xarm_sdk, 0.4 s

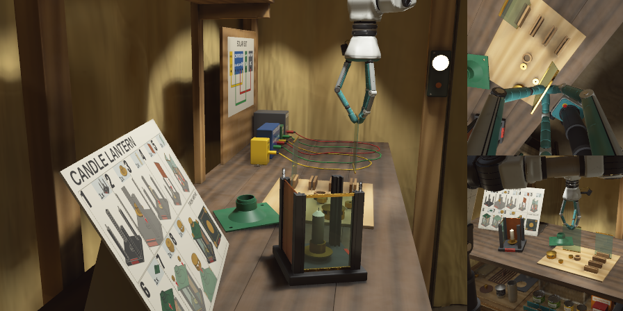R 462 -313 226, 2 -1 -100, -100 -4 -2, 0, tips 0 -7 199, 4 4 199, -4 4 199. Camera 513 933 402, 21 -95 -22, -98 -21 0
arm.set_servo_cartesian([462.1, -312.9, 225.9, -178.9, -0.3, -88.0])
arm.set_gripper_position(0)
arm.move_thumb(0.0, -6.5, 198.6)
arm.move_index(3.7, 3.5, 199.0)
arm.move_middle(-4.0, 3.6, 198.6)

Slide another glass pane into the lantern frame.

arm.set_servo_cartesian([468.8, -206.4, 258.7, -179.1, -0.1, -82.9])
arm.set_gripper_position(147)
arm.move_thumb(0.0, 14.9, 189.4)
arm.move_index(-21.4, -14.4, 184.9)
arm.move_middle(21.0, -12.4, 185.4)
